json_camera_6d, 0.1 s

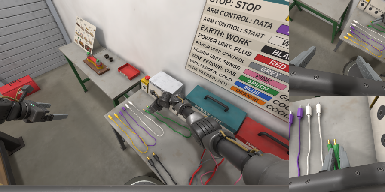R 43 86 923, -41 31 86, 61 -61 51, 14. L -416 70 590, 27 12 95, 88 37 -30, 110. Base. Head 0 51. Camera 820, 0 -62 -78
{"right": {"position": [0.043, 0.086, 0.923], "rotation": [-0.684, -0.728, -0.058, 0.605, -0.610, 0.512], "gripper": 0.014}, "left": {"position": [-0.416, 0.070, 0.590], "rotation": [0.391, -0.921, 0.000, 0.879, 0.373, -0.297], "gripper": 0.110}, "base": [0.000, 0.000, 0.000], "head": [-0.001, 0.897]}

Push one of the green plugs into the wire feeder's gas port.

{"right": {"position": [0.062, 0.099, 0.879], "rotation": [-0.600, -0.800, -0.002, 0.673, -0.506, 0.540], "gripper": 0.000}, "left": {"position": [-0.416, 0.070, 0.590], "rotation": [0.390, -0.921, 0.000, 0.879, 0.373, -0.296], "gripper": 0.110}, "base": [0.000, 0.000, 0.000], "head": [-0.001, 0.896]}
